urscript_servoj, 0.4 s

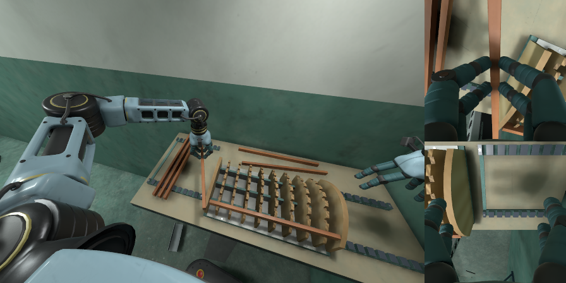R joints 110 56 -111 81 102 -88 104, 532 -360 227, 0 0 -100, 14 -99 0, 112, tips 19 -66 131, 19 66 131, -19 66 131, -19 -66 131. L joints 99 54 -110 102 -87 76 -16, 485 243 137, 2 -2 -100, 47 -88 3, 5, tips 19 10 130, 19 -11 130, -19 -11 130, -19 11 130. Torso joints 756. Base. Camera 129 33 619, 65 29 -70, 41 -91 0
servoj([1.9215, 0.9809, -1.9368, 1.4064, 1.7727, -1.5349, 1.8149]) # right
rq_move(0) # right
set_thumb([0.019, -0.066, 0.131]) # right
set_index([0.019, 0.066, 0.131]) # right
set_middle([-0.019, 0.066, 0.131]) # right
set_ring([-0.019, -0.066, 0.131]) # right
servoj([1.7345, 0.9468, -1.9112, 1.7732, -1.5168, 1.3188, -0.2795]) # left
rq_move(243) # left
set_thumb([0.019, 0.010, 0.130]) # left
set_index([0.019, -0.011, 0.130]) # left
set_middle([-0.019, -0.011, 0.130]) # left
set_ring([-0.019, 0.011, 0.130]) # left
set_torso([0.756])
set_base([0.000, 0.000, 0.0000])

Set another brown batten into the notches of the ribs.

servoj([1.9204, 0.9819, -1.9373, 1.4078, 1.7719, -1.5327, 1.8153]) # right
servoj([1.7684, 0.8048, -1.8890, 1.9013, -1.4887, 1.3090, 0.3482]) # left
rq_move(255) # left
set_thumb([0.019, -0.011, 0.118]) # left
set_index([0.019, 0.022, 0.109]) # left
set_middle([-0.019, 0.022, 0.109]) # left
set_ring([-0.019, -0.020, 0.110]) # left
set_torso([0.757])
set_base([0.000, 0.000, -0.0001])
